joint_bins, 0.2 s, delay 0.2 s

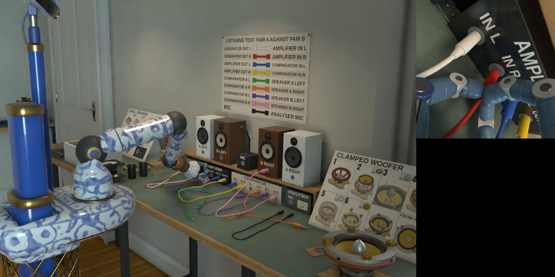R joints 16 73 48 97 27 -55 4, 726 152 29, 87 0 -49, 24 -87 43, 2, tips 0 -11 133, 4 2 128, -10 6 133. Torso joints 528. Base. Camera -595 -1432 642, 63 75 -20, 77 -64 0

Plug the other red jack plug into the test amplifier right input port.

127 129 128 124 129 131 126 18 128 128 128 128 128 128 128 128 128 128 128 128 128
